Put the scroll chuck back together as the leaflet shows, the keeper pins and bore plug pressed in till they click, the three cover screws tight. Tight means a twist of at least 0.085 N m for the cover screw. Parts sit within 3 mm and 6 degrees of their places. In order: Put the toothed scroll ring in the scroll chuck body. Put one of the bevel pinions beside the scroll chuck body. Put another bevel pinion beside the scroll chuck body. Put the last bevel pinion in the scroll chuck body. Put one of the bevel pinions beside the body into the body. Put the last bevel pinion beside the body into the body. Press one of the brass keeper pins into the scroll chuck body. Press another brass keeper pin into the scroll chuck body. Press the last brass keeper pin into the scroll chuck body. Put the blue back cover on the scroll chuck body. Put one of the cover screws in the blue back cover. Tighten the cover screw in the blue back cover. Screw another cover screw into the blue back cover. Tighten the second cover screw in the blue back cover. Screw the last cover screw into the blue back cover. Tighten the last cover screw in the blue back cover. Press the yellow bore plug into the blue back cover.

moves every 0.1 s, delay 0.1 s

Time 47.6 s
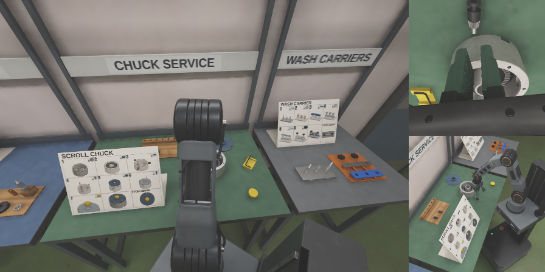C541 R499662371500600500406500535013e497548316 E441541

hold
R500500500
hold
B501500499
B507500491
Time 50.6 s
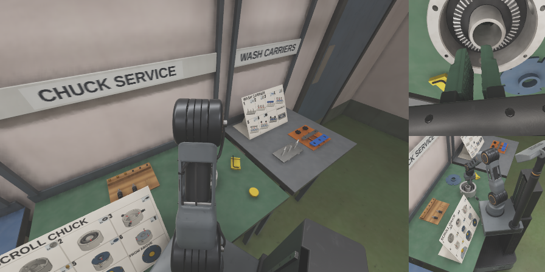C541 R499660371500600500407500536013e497548314 E441541

hold
hold
R495501499500498500525 B500500500
R487503497500496500500
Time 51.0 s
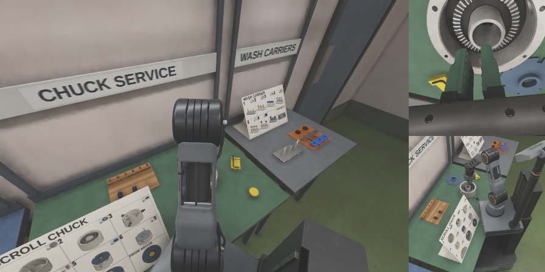C541 R499660371500600500407500536013e497548314 E441541

R474505494500492500500
R463507492500489500500
R451509490500485500500
R443511488500483500500
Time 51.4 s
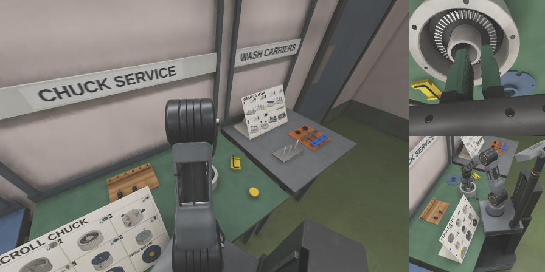C541 R487663369500600500403500523013e493548314 E441541

R439512487500482500500
R439512487500482501500
R439512487500481501500
R438512487500481501500
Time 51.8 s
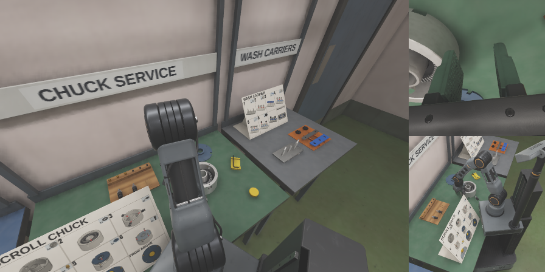C541 R462668363501600500400501497038e482549315 E441541

R438512487500481501500
R438512487500481501500
R439512487500482501500
R440511488500482501500
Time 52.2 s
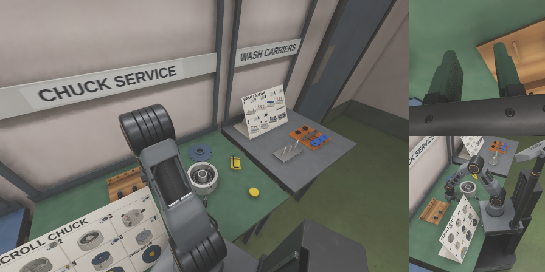C541 R436673357501600500405501470038e469554316 E441541

R447510489500484501500
R455509491499486500500
R469506494499491500500
R481503496500495501500
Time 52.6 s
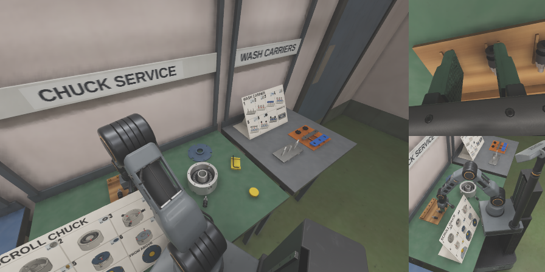C541 R416677353501600500413501450038e456561316 E441541

R491501498500497501500
hold
hold
hold
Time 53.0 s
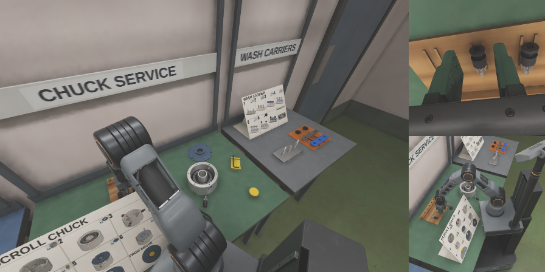C541 R412677352500600500415500447038e453563316 E441541

R499506503
R498512506500501500500
R498518506
R499520504
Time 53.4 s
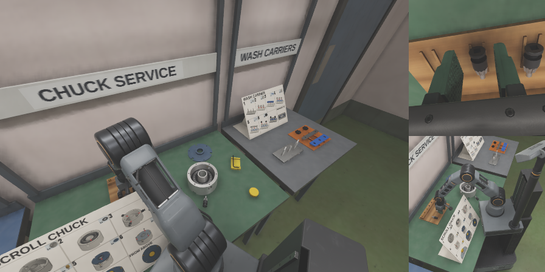C541 R412681354500600500415500448038e452564317 E441541

R500519501
R500514501
R500508500
hold
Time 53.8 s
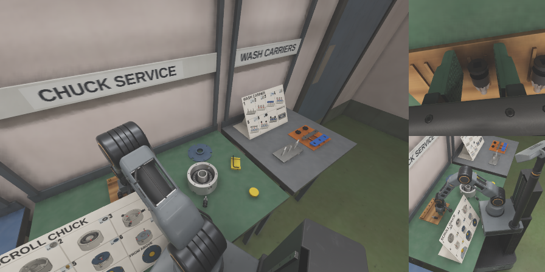C541 R412688354500600500415500448038e449569320 E441541

hold
R500499500500501500462
hold
R500500500
hold
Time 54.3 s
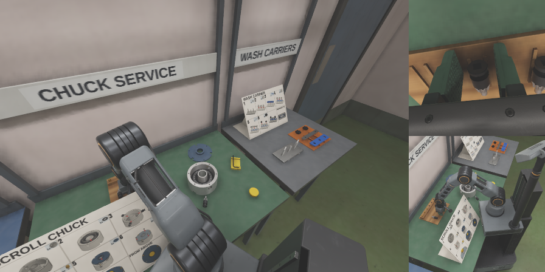C541 R412688354500600500414500449037e449570320 E441541

hold
hold
R500499500
R500494500
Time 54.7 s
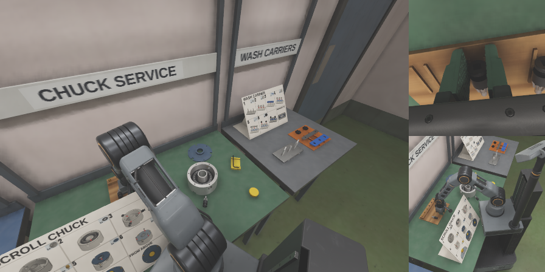C541 R412688354500600500414500449021e449570321 E441541

R500488500
R500485500
R500486500
R500491500
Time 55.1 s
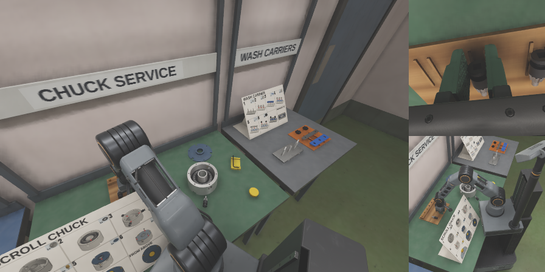C541 R412684354500600500414500449021e450567319 E441541

hold
hold
hold
R506498502500497500500
R514496505500494500500
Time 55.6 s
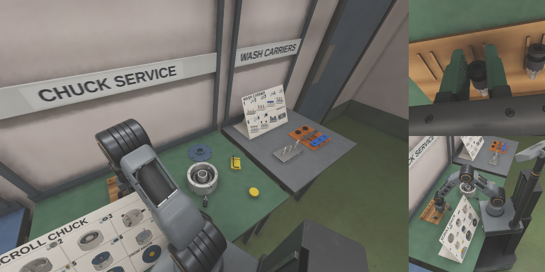C541 R412682354500600500414500449021e451566318 E441541

R526493509500490500500
R537490512500485500500
R549487516500480500500
R557485519500477500500
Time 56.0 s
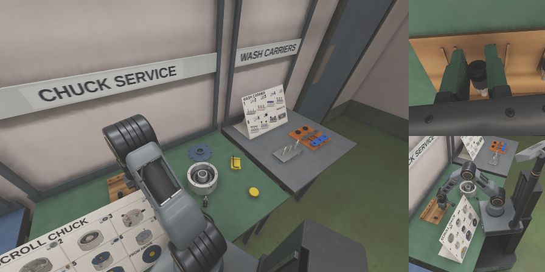C541 R422679358500600500423500437021e457562320 E441541

R560483520500475500500
R561483520500475500500
R561483520500475499500
R561484521500475499500
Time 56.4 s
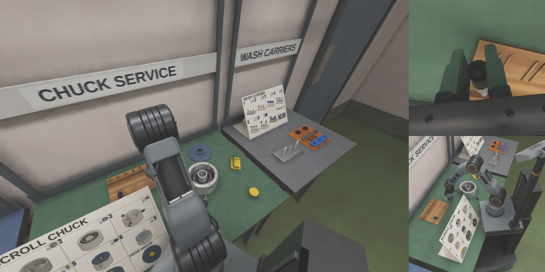C541 R446673366499600500449499414021e472556321 E441541

R562485521500474499500
R562486521500474500500
R562489521500475500500
R563492521500475499500
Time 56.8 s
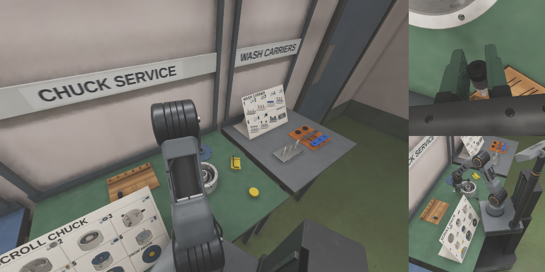C541 R471667374499600500483500401021e485552321 E441541

R563496521500474499500
R562500522500474500500
R562502521500474500500
R561503521500475499500
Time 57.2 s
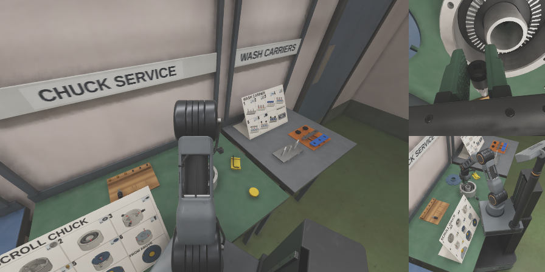C541 R497665383499600500521500402021e496554324 E441541

R555503519500478499500
R546503516500481500500
R532502511500487500500
R520501507500492499500
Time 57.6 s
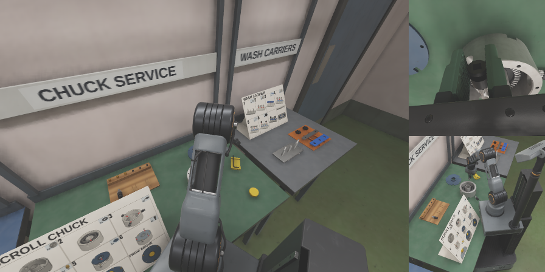C541 R520666391500600500551500414021e507559329 E441541

R509500504500496499500
hold
hold
hold
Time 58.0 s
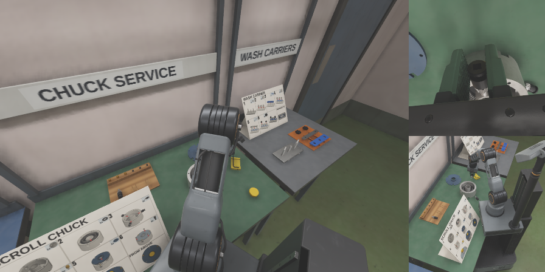C541 R526666393500600500557500418021e509561331 E441541

R500505500
R500512501
R500522502
R499527502
R498525501
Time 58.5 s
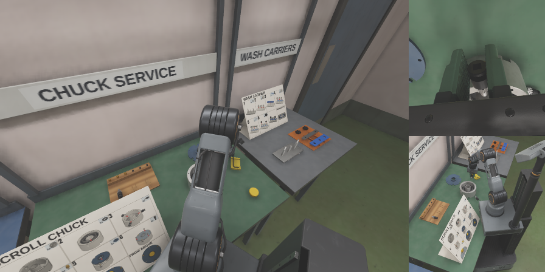C541 R526670393500600500557500418021e510563333 E441541

R496518498
R492510494
R488503491
R485500490
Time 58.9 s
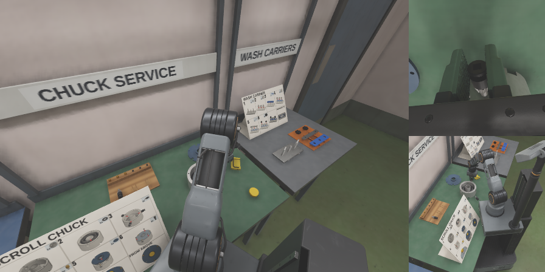C541 R524679392500600500557500418021e510567337 E441541

R480500486
R478501483
R479501485498500502510
R482501487498501502509
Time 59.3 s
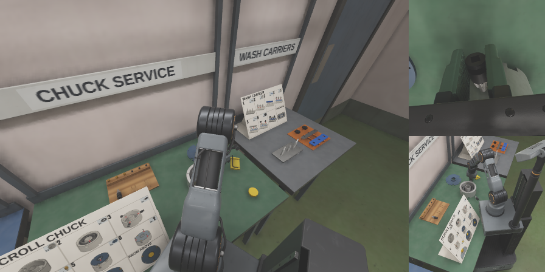C541 R520679390502600502557500418021e507565335 E441541

R486501490498501502500
hold
R502500500
R505500503
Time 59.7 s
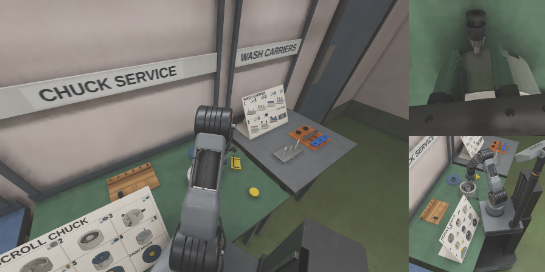C541 R516679387501600501557500418030e506564334 E441541

R510500505
R512500507
R511500507
R506500505
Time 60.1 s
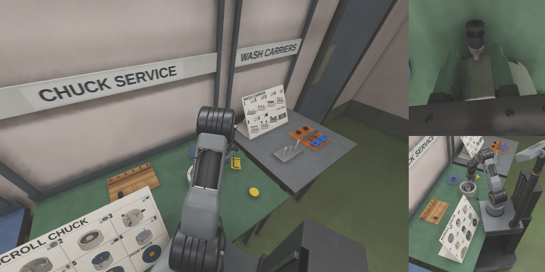C541 R519680389500600500557500418030e508565335 E441541

hold
hold
R499500500500500500482
hold
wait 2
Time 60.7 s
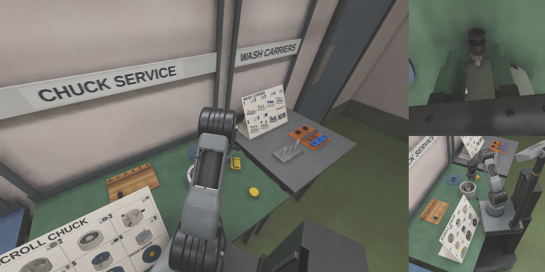C541 R521680391500600500557500418030e508566336 E441541

hold
hold
hold
hold
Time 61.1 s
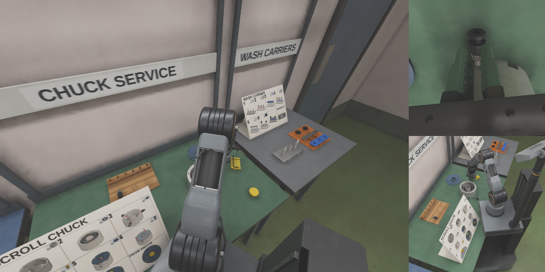C541 R521680391500600500557500418012e508566336 E441541

R500500499
R497500498
R495500496
R492500495
R491500494
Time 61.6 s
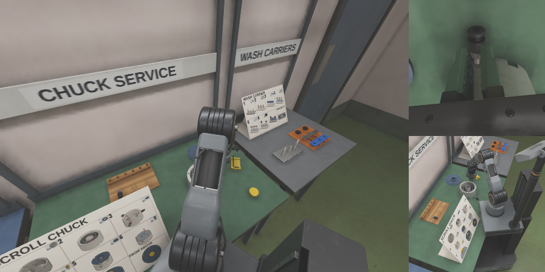C541 R520680390500600500557500418012e508565336 E441541

R492499495
R494499495
R496500497
hold
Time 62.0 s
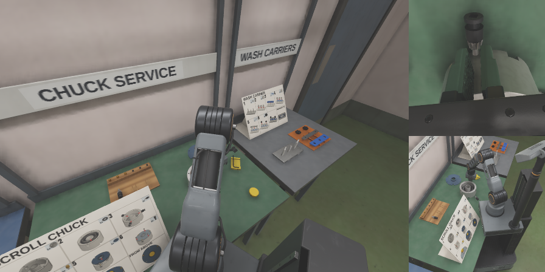C541 R517679387500600500557500418012e506564335 E441541

hold
R503498502
R508492505
R509478506
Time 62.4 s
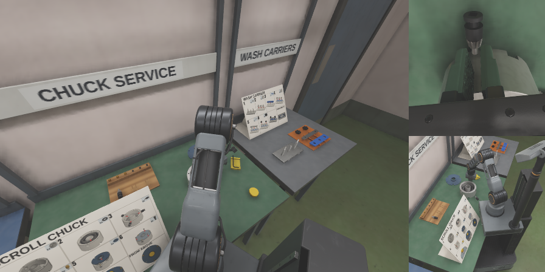C541 R517679388500600500557500418012e506564335 E441541

R504466504500502500526
R483468495500508500500
R462479486500515500500
R447490480500520500500
